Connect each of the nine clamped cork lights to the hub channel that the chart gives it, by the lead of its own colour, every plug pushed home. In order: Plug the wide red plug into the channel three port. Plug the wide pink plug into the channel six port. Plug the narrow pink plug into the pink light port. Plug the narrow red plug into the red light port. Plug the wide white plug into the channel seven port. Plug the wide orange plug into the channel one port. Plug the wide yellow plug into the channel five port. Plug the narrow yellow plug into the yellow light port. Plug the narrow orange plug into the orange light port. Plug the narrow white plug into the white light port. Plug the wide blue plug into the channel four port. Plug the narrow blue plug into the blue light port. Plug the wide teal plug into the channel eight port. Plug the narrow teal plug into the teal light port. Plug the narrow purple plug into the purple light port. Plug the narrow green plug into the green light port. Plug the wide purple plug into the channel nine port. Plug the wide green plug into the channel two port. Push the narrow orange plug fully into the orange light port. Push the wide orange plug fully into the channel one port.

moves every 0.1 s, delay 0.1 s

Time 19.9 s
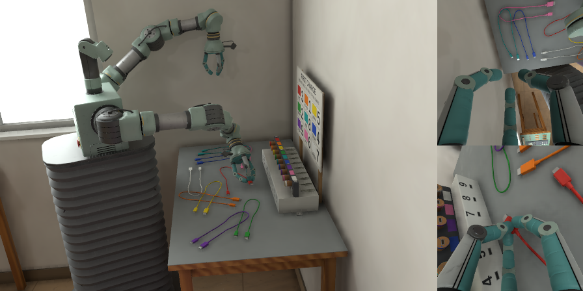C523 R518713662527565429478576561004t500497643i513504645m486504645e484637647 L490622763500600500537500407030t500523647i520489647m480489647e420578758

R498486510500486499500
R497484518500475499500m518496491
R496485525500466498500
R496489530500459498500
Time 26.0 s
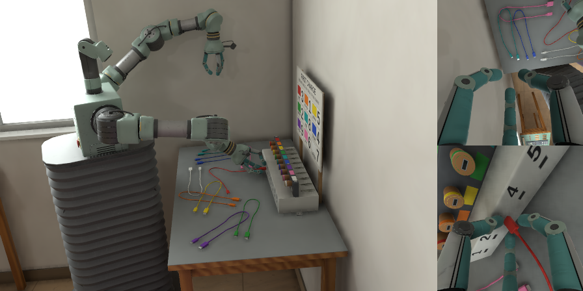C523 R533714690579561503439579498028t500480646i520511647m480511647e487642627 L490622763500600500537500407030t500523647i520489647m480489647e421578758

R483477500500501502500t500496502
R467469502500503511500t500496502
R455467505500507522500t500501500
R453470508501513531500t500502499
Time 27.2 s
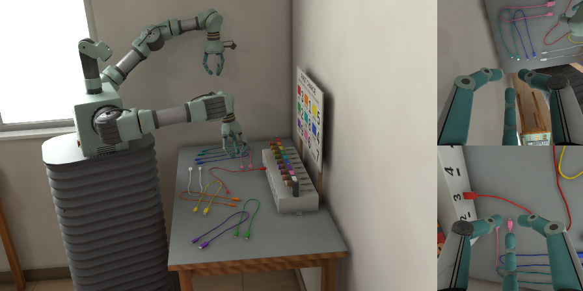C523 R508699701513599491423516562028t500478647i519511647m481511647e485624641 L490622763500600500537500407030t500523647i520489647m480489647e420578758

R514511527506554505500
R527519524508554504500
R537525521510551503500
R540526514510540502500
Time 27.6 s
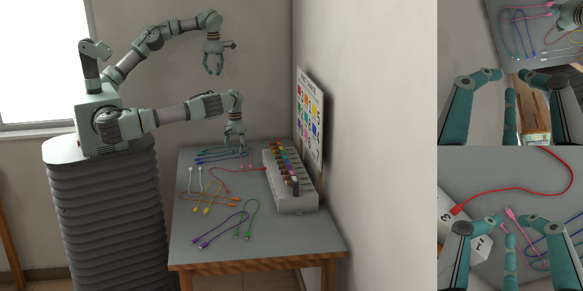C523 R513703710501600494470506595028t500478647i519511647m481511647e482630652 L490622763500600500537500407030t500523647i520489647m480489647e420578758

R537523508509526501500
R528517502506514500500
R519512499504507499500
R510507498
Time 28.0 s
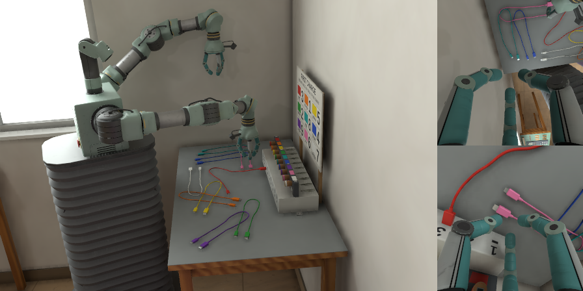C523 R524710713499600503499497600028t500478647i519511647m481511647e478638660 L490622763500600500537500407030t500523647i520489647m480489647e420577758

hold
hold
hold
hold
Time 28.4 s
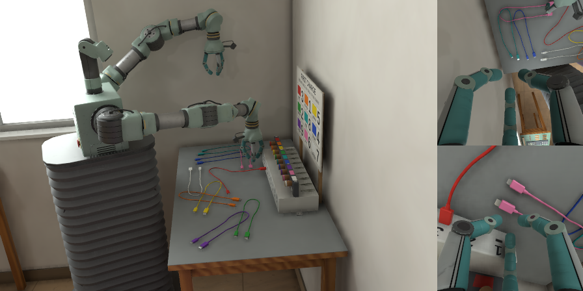C523 R527712714500600504501496600028t500478647i519511647m481511647e478640661 L490622763500600500537500407030t500523647i520489647m480489647e420577758

hold
hold
hold
R496497497
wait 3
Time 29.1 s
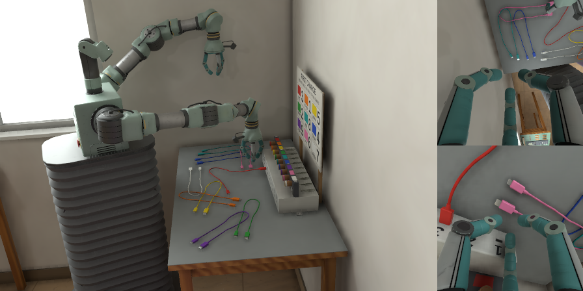C523 R526712713500600504501496600028t500478647i519511647m481511647e478639660 L490622763500600500537500407030t500523647i520489647m480489647e420578758

hold
R493505494
R489511491
R487516489e507502484
R489516490e505505490
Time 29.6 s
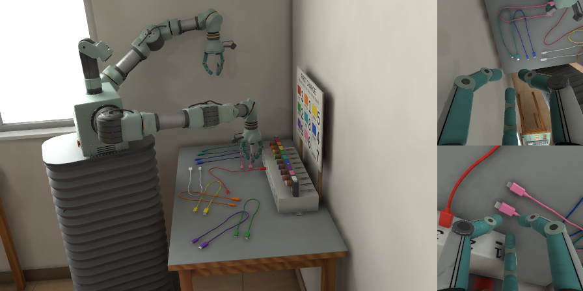C523 R525714712500600504501496600028t500478647i519511647m481511647e480640656 L490622763500600500537500407030t500523647i520489647m480489647e420578758

R493514493
R495513496
R497512498
R498510499t500504500i497498500m503498500
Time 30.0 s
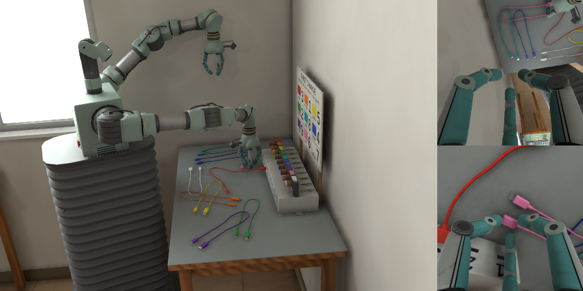C523 R523719710500600504501496600028t500478647i519511647m481511647e481641654 L490622763500600500537500407030t500523647i520489647m480489647e420578758

R498507499t500505498i494497497m506496497
R498505499500500500500t500510496i487492494m513492494
Rt500516493i481489489m519489489
R498502501t500513495i485491492m516491491
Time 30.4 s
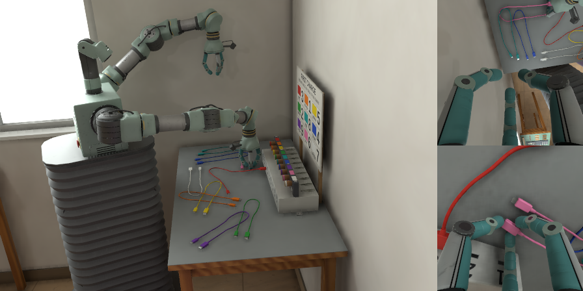C523 R523720710500600503501497600017t500483645i513507644m486508645e480642655 L490622763500600500537500407030t500523647i520489647m480489647e421578758

R497498501t500510496i485494492m516493491
R497492501i484496492m518494491
R497487500i483496491m519495490
R498482499i482496490
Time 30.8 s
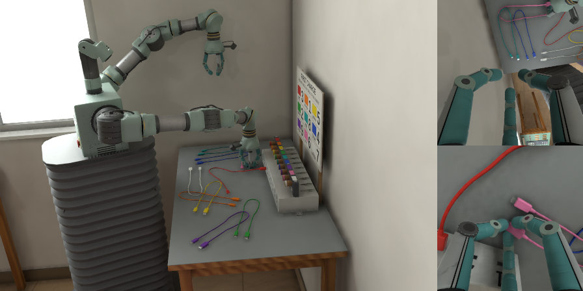C523 R523720710500600503501497600009t500491642i513504644m486504644e481641654 L490622763500600500537500407030t500523647i520489647m480489647e420578758

R498481498t500502499i480496489m520495489
R498482498t500503498i484494490m517494490
R498488498
hold
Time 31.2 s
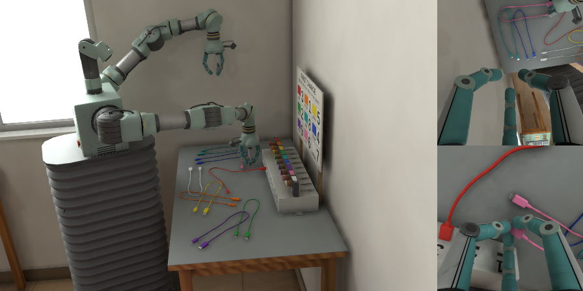C523 R523715710500600504501496600006t500494640i513503643m486503644e482638653 L490622763500600500537500407030t500523647i520489647m480489647e420578758

Ri483496491
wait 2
R498498499
hold
R499498500
hold
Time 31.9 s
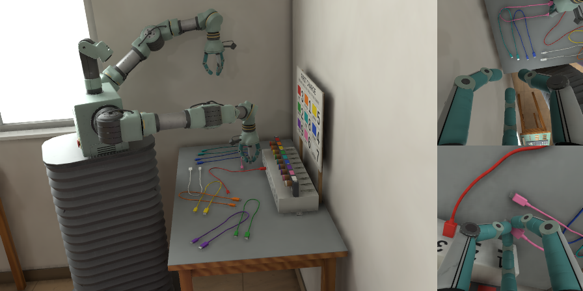C523 R523714710500600504501496600006t500494640i513502643m487503643e482638653 L490622763500600500537500407030t500523647i520489647m480489647e420578758

hold
hold
hold
R498488496499499500500
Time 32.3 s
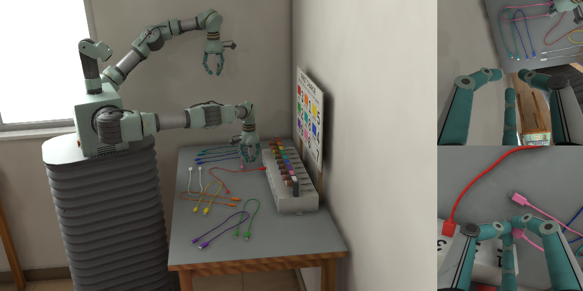C523 R523714711500600504501496600006t500494640i513502643m487503643e481638653 L490622763500600500537500407030t500523647i520489647m480489647e420578758

R497476491497497499500
R496464477492492499500
R493461461486485498500e507468483
R492467445481480498500
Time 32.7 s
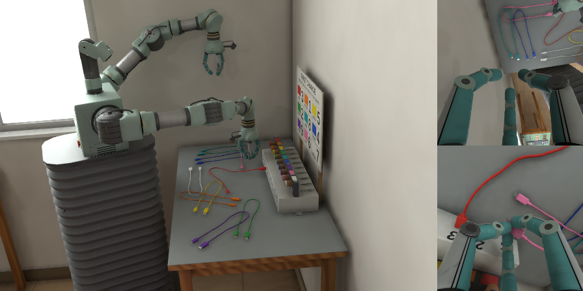C523 R522706705501600497494503600006t500494640i513502643m487503643e483631649 L490622763500600500537500407030t500523647i520489647m480489647e420578758

R491478435478476496500
R491494430477475495500
R491507428477474494500
R491520431478476493500
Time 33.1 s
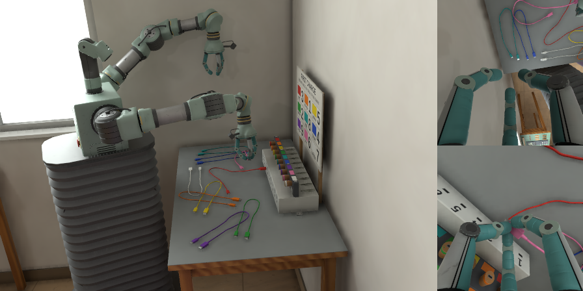C523 R520702684510596475469527591006t500494640i513502643m487503643e486623638 L490622763500600500537500407030t500523647i520489647m480489647e420577758

R493530436481478492500
R495538448486484493500
R498540461491489496500
R500535475495494498500
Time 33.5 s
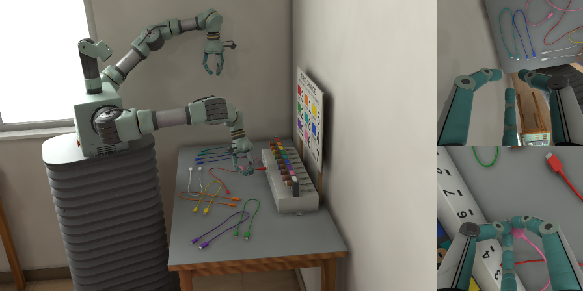C523 R519712666523590462455544577006t500494640i513502643m486503643e487627628 L490622763500600500537500407030t500523647i520489647m480489647e420577758

R502527485i485495492m516495491
R501516492t500497502i490498495m511497495
Rt500489505i500504501m501503500
Rt500484506i507508503m494507503
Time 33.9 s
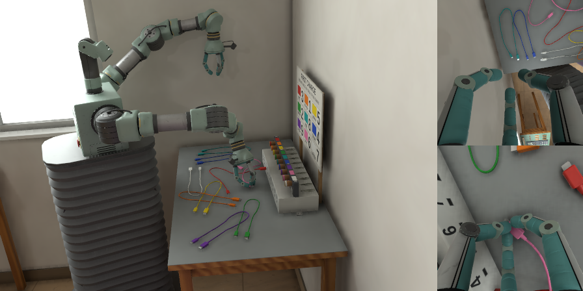C523 R519720662524589461453546575009t500491641i514502643m486502644e488632627 L490622763500600500537500407030t500523647i520489647m480489647e420577758

Rt500485506i508509504m493508503
R499499500i507509503m493509503
Rt500497501i503504501m497505501
Ri502504501m497505501
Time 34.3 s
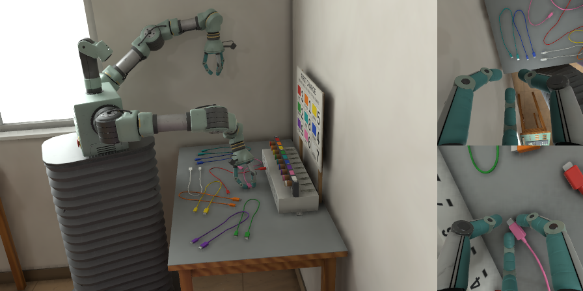C523 R520719662524589461453546575028t500477647i519510646m481510646e488632626 L490622763500600500537500407030t500523647i520489647m480489647e420577758

Ri502504501
hold
Rm497504502
Ri502505502
Rm497505502
R498501501499501499500
R497502503493505497500
R496503507487510494500i503505501
R495503510482514492500i503506501m496505502e489515557
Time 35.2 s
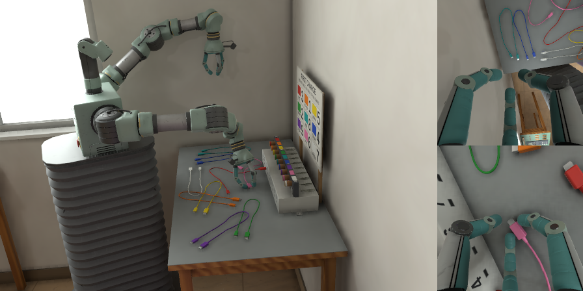C523 R520719662525587457456550575029t500477647i520510646m481511646e487632631 L490622763500600500537500407030t500523647i520489647m480489647e420577758

R494504512480517491500e485527562 Le505507499
R494504512479517490500e481535561
R494505512479517490500i502507502m495506503e476542559
R494506509485512493500m495507503e480537543
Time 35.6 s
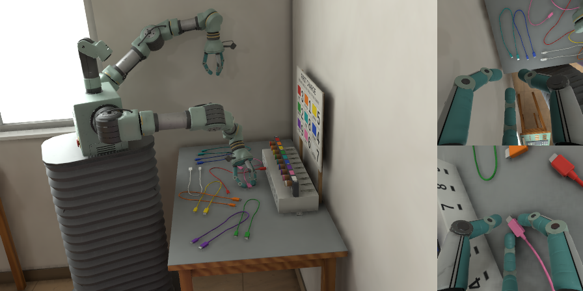C523 R519719665523573435474569568029t500477647i521509646m481509646e483640649 L490622763500600500537500407030t500523647i520489647m480489647e421578758

R495507505t500504500i498504502m500503502e487531525
Rt500505500i496502501m504501501
R496506500499501500500t500505500i495501501m505501501
R497504499t500505500i494502501m506502501
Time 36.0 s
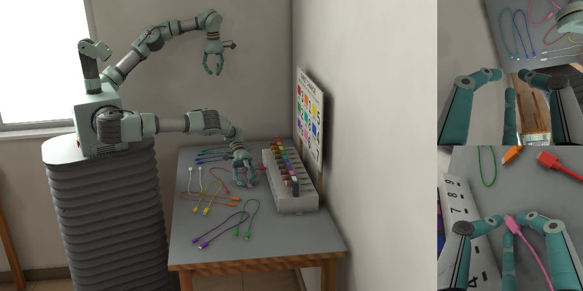C523 R518720667521564426483577562023t500480647i519505646m481505646e480646655 L490622763500600500537500407030t500523647i520489647m480489647e421578758

Rt500505500i494503501m506502501
Rt500505500i494503501m506502501
Rt500505500i494502500m506502500
Rt500505500i498505500m502505500
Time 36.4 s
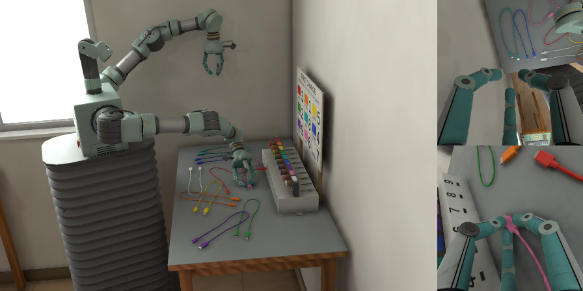C523 R518720667521564426483577562013t500486647i515503647m486503647e479646655 L490622763500600500537500407030t500523647i520489647m480489647e421578758

Rt500505500
Rt500505500
Rt500505500
Rt500502499i495503499m505502499
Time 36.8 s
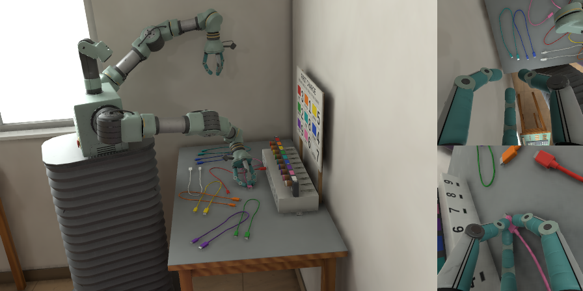C523 R518720667521564426483577562009t500492647i515503646m486503646e479646655 L490622763500600500537500407030t500523647i520489647m480489647e421578758

Rt500506496i489499496m511499495
Rt500510493i483496492m517495491
Rt500511493i482495491m519494490
R498495498m518495491
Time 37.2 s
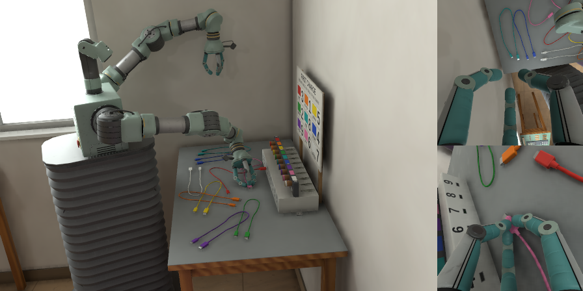C523 R518721667521564426483577562006t500495645i514503645m487502645e479646655 L490622763500600500537500407030t500523647i520489647m480489647e421578758

R498489498t500508496
R499480499
R499474499t500506497i482495491m519494490
R499478499
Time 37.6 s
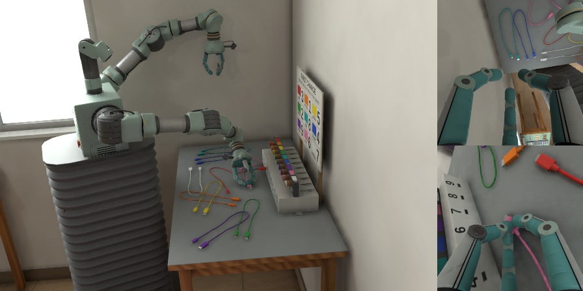C523 R518718666521564426483577562004t500497644i513503646m487503646e481642654 L490622763500600500537500407030t500523647i520489647m480489647e421578758

R499485499
Ri482495490
Rt500505497
Ri481495490m519495490
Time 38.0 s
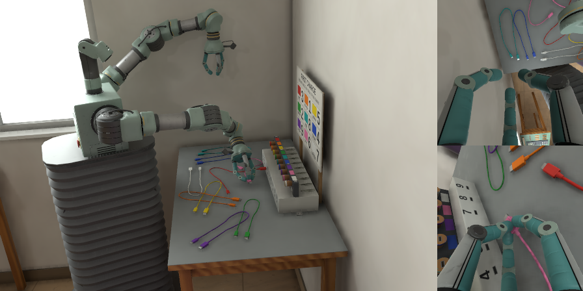C523 R518713666521564426483577562004t500497644i514503646m487503646e481640654 L490622763500600500537500407030t500523647i520489647m480489647e420578758

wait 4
R499499500
hold
Rt500504498
hold
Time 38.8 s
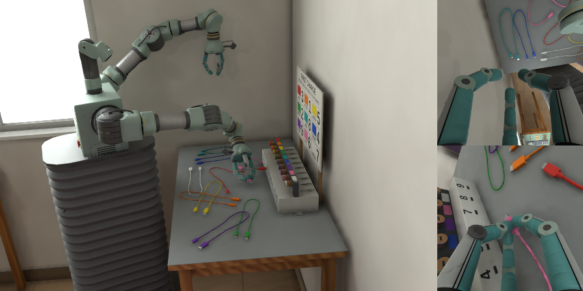C523 R518713667521564426483577562005t500496644i513503646m487503646e481640654 L490622763500600500537500407030t500523647i520489647m480489647e420578758

hold
R498490503500498499500
R496482506500495499500
R496475504500486498500i480496489m520496489
R495474498500477498500
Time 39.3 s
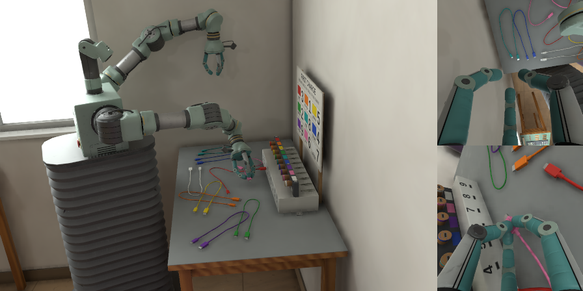C523 R517710668525564427480577561005t500496645i513503646m487503646e481636653 L490622763500600500537500407030t500523647i520489647m480489647e420578758

R497477490500468497500t500504498
R497481485500463498500i481496490
R499487481500459498500t500503498
R500492479499458498500
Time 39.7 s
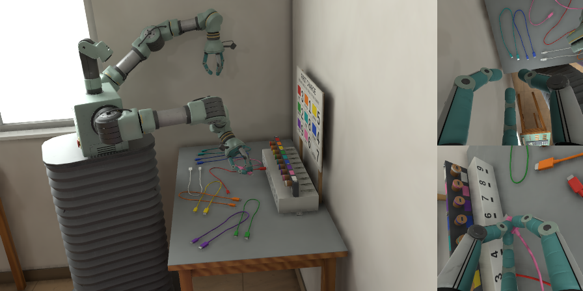C523 R518704665551563441461578550005t500496644i513504646m487503646e485628640 L490622763500600500537500407030t500523647i520489647m480489647e420578758

R502497479499458497500
R503501480499460497500i480496489
R505505481499463497500
R506508482499466497500t500503499
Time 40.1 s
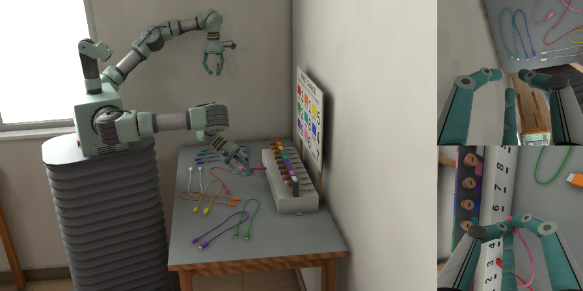C523 R520704659575560472445580525005t500496644i513504646m487503646e488631619 L490622763500600500537500407030t500523647i520489647m480489647e421578758

R509511484498468497500
R511513486498470497500
R514516488498474497500m521496489
R515518491499478498500e490516461
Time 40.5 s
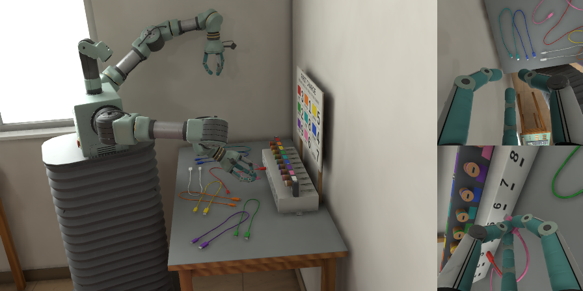C523 R524708655581558493442581508005t500496645i513504646m487503646e486636601 L490622763500600500537500407030t500523647i520489647m480489647e421578758

R515517494499485498500e492517473
R514515497500491499500e494516482
R509510499500495499500
hold
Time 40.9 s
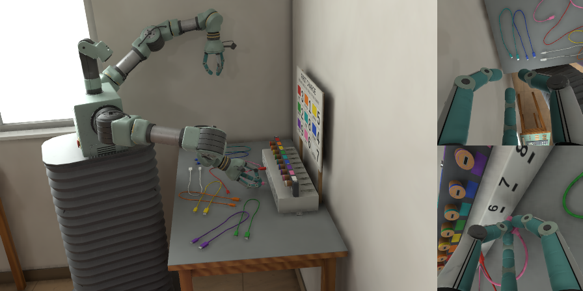C523 R528714654582557503443582499005t500496645i513504646m487503646e483641594 L490622763500600500537500407030t500523647i520489647m480489647e421578758

hold
hold
Rm521496488
Ri479496488
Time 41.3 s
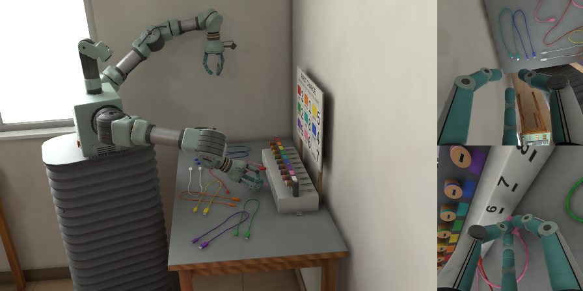C523 R529714654582557504443582499005t500496645i513504646m487503646e483641593 L490622763500600500537500407030t500523647i520489647m480489647e421578758

hold
hold
hold
R499498501
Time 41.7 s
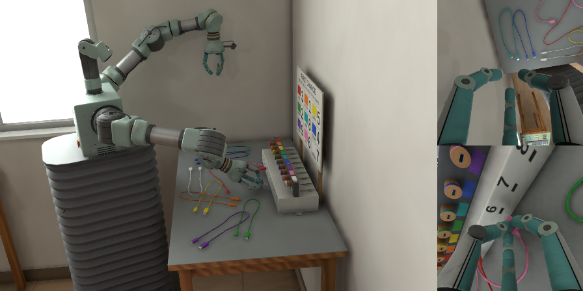C523 R529714654582557504443582499005t500496645i513504645m487503646e483641593 L490622763500600500537500407030t500523647i520489647m480489647e421578758

Rm522496488
hold
hold
hold
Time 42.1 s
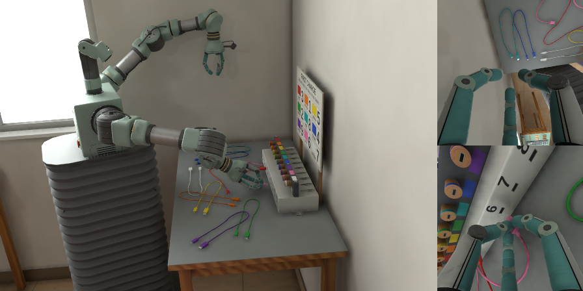C523 R529714654582557504443582499005t500496645i513504645m487503646e483641593 L490622763500600500537500407030t500523647i520489647m480489647e421578758

Rt500502499
hold
hold
hold
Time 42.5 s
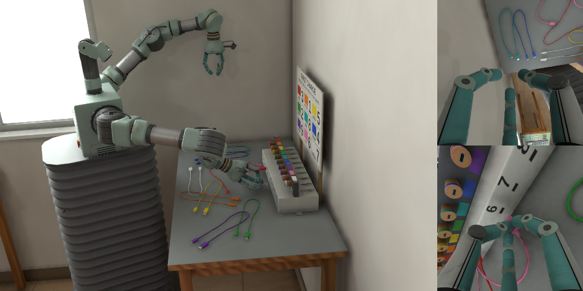C523 R529714654582557504443582499005t500496645i513504645m487503646e483641593 L490622763500600500537500407030t500523647i520489647m480489647e421578758

hold
hold
R503498499500500498500
R506498499501500497500
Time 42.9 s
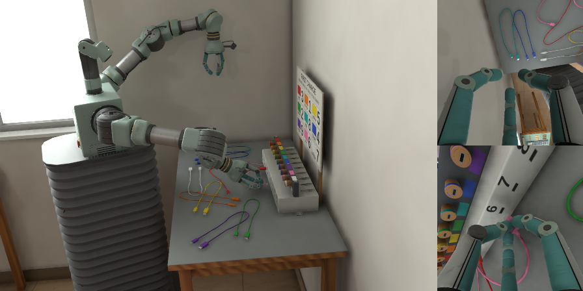C523 R529714654582557504443582499005t500496645i513504645m487503646e483641593 L490622763500600500537500407030t500523647i520489647m480489647e421578758

R508498499
R507498499
R505498500
R505498500500500499500
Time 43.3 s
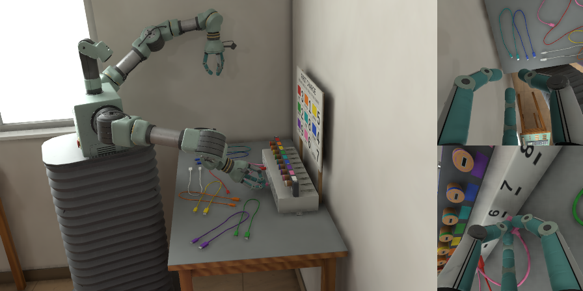C523 R532714654583555505445583500005t500496645i513504645m487503646e483642593 L490622763500600500537500407030t500523647i520489647m480489647e421578758

R504498501
R504498501
hold
hold
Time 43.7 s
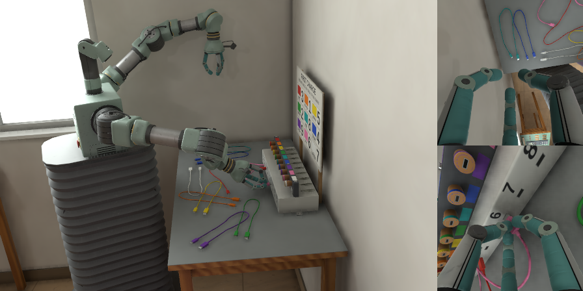C523 R533714654584555505445584500004t500496645i513504645m487504646e483642593 L490622763500600500537500407030t500523647i520489647m480489647e421578758

R502498500
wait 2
R504498500t500502499i477495487m524495486
R507498500t500503498i477495486m525495485
R509498500i476494486
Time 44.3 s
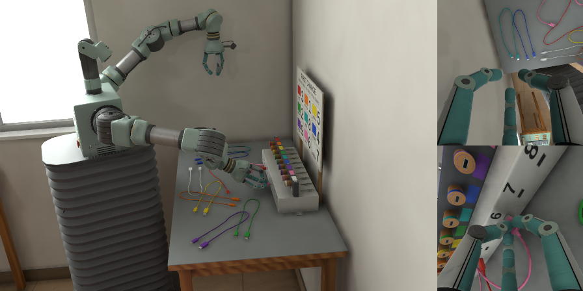C523 R533714654583555505445584500004t500497644i513504645m487504646e483642593 L490622763500600500537500407030t500523647i520489647m480489647e421579758

R510498500
R510498500t500502499i476494486
hold
R503498500
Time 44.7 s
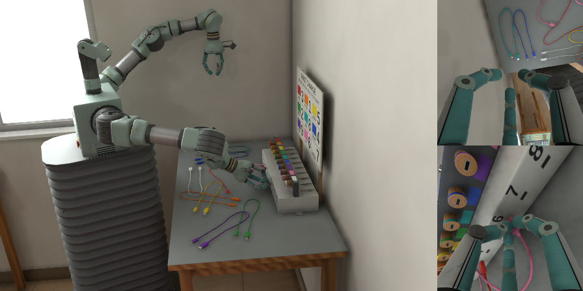C523 R535714654583555505445583499004t500497644i513504645m488504645e483641593 L490622763500600500537500407030t500523647i520489647m480489647e421579758

R501498500
R498499500
R496499500
hold
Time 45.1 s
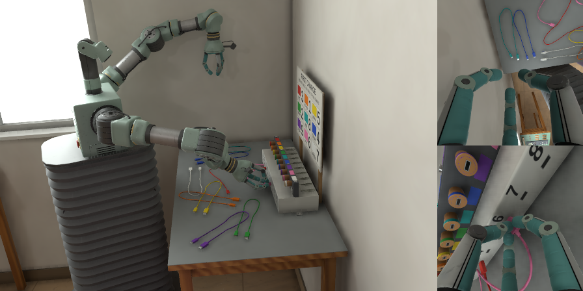C523 R535714654584555505445584499004t500497644i513504645m488504645e483642593 L490622763500600500537500407030t500523647i520489647m480489647e421579758

R498499500t500502499i481496490m519495489
Rt500501499i493499497m507499497
Rt500499500i500501500m500501500
Rt500498500i502501500m499501500
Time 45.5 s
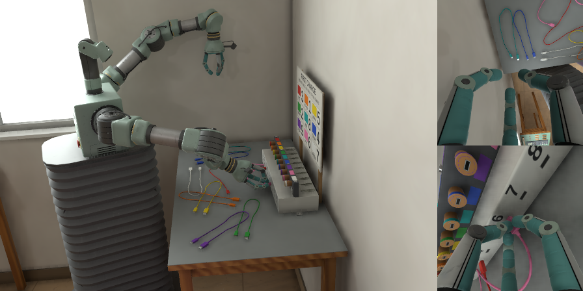C523 R535714654584554505445584500006t500496644i514504645m486504646e483642593 L490622763500600500537500407030t500523647i520489647m480489647e421578758

Rt500497500i502502500m498502500
Rt500496500i503502500m497502500
Rt500485501i508508500m492507500
R499498500t500485502i507507501
Rt500488502i504505501m497505501
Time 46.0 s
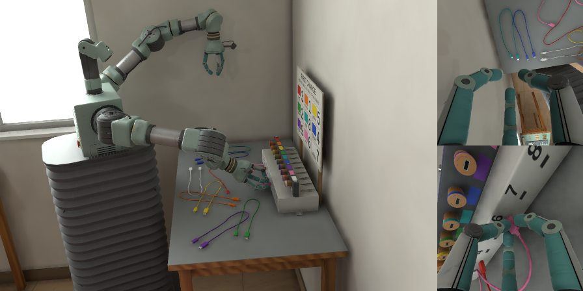C523 R535714654584555505445584500021t500487645i520509645m481508646e483642593 L490622763500600500537500407030t500523647i520489647m480489647e421578758

Rt500494501i499501501m500502501
Rt500497501
Rt500497501
Rt500497501
Rt500496502
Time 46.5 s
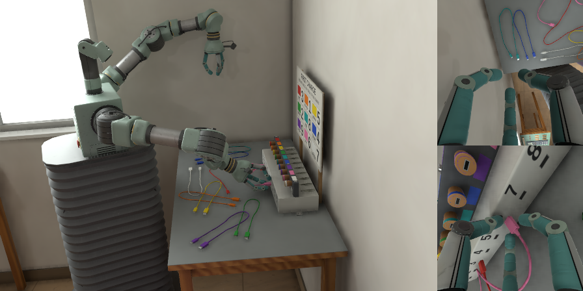C523 R534714654584555505445584500029t500479646i520511647m480511647e483642593 L490622763500600500537500407030t500523647i520489647m480489647e421578758

hold
Rt500495502
hold
R498496500t500499501i497499500m503498500
R491488500t500503499i495498498m505497498
R484477502500501500500t500508497i489494495m512493495
R477468509500506503500t500514494i484491491m516491491e504485509
R474464518500512506500t500510496i489493494m512494494e509479527
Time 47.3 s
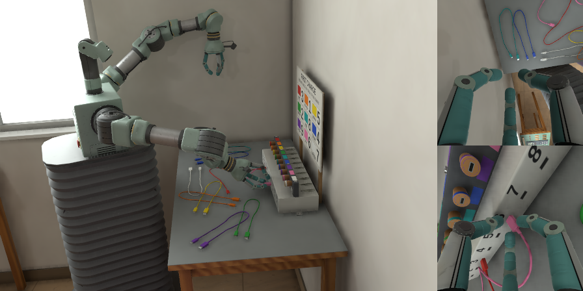C523 R532710654584555504445584500015t500484645i513508644m487507644e483640592 L490622763500600500537500407030t500523647i520489647m480489647e421578758

R475467526500519510500t500494503i507504504m493504504
R478473530501525514500
R480478534502531517500
R481482537504536520500
